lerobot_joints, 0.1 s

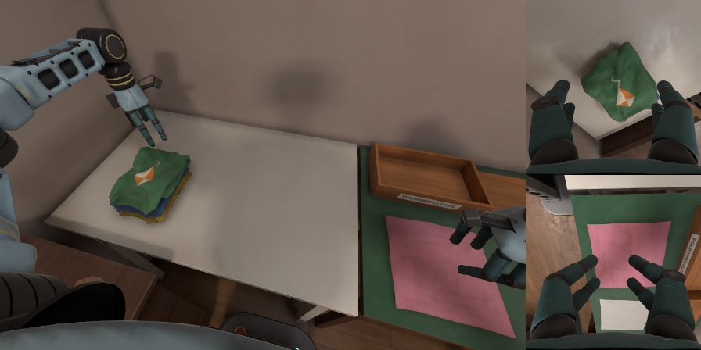R joints 119 90 -114 132 93 -93 44, 345 -326 191, 0 0 -100, 100 -2 0, 40, tips 19 -28 131, 19 28 131, -19 28 131, -19 -28 131. L joints 100 61 -103 63 99 -91 58, 524 471 185, -4 -5 -100, -54 -84 7, 112, tips 19 66 131, 19 -66 131, -19 -66 131, -19 66 131. Torso joints 680. Base. Head 14 52. Camera 126 19 594, 60 15 -78, 25 -97 0
{"right_j1.pos": 119.0, "right_j2.pos": 90.0, "right_j3.pos": -114.0, "right_j4.pos": 132.3, "right_j5.pos": 93.2, "right_j6.pos": -93.3, "right_j7.pos": 43.7, "right_grip.pos": 36, "right_thumb_x.pos": 18.8, "right_thumb_y.pos": -28.2, "right_thumb_z.pos": 131.2, "right_index_x.pos": 18.6, "right_index_y.pos": 28.0, "right_index_z.pos": 130.9, "right_middle_x.pos": -18.6, "right_middle_y.pos": 27.7, "right_middle_z.pos": 131.2, "right_ring_x.pos": -18.6, "right_ring_y.pos": -27.7, "right_ring_z.pos": 131.2, "left_j1.pos": 100.0, "left_j2.pos": 60.9, "left_j3.pos": -102.7, "left_j4.pos": 63.0, "left_j5.pos": 99.1, "left_j6.pos": -90.8, "left_j7.pos": 58.4, "left_grip.pos": 100, "left_thumb_x.pos": 18.6, "left_thumb_y.pos": 66.4, "left_thumb_z.pos": 131.0, "left_index_x.pos": 18.6, "left_index_y.pos": -66.1, "left_index_z.pos": 130.9, "left_middle_x.pos": -18.6, "left_middle_y.pos": -66.3, "left_middle_z.pos": 130.9, "left_ring_x.pos": -18.6, "left_ring_y.pos": 66.2, "left_ring_z.pos": 131.0, "t1.pos": 680.1, "forward.pos": 0.0, "left.pos": 0.0, "turn_left.pos": 0.0, "pan.pos": 14.3, "tilt.pos": 51.5}

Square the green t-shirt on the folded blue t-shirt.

{"right_j1.pos": 118.9, "right_j2.pos": 90.0, "right_j3.pos": -114.0, "right_j4.pos": 132.3, "right_j5.pos": 93.2, "right_j6.pos": -93.3, "right_j7.pos": 43.7, "right_grip.pos": 36, "right_thumb_x.pos": 18.8, "right_thumb_y.pos": -28.6, "right_thumb_z.pos": 131.1, "right_index_x.pos": 18.6, "right_index_y.pos": 28.2, "right_index_z.pos": 131.6, "right_middle_x.pos": -18.6, "right_middle_y.pos": 27.8, "right_middle_z.pos": 131.1, "right_ring_x.pos": -18.6, "right_ring_y.pos": -27.8, "right_ring_z.pos": 131.2, "left_j1.pos": 98.3, "left_j2.pos": 59.4, "left_j3.pos": -103.3, "left_j4.pos": 60.7, "left_j5.pos": 99.8, "left_j6.pos": -90.4, "left_j7.pos": 46.1, "left_grip.pos": 100, "left_thumb_x.pos": 18.6, "left_thumb_y.pos": 66.3, "left_thumb_z.pos": 131.1, "left_index_x.pos": 18.6, "left_index_y.pos": -66.0, "left_index_z.pos": 130.9, "left_middle_x.pos": -18.6, "left_middle_y.pos": -66.2, "left_middle_z.pos": 130.9, "left_ring_x.pos": -18.6, "left_ring_y.pos": 66.1, "left_ring_z.pos": 131.1, "t1.pos": 680.1, "forward.pos": -0.1, "left.pos": 0.0, "turn_left.pos": 0.0, "pan.pos": 14.3, "tilt.pos": 51.5}
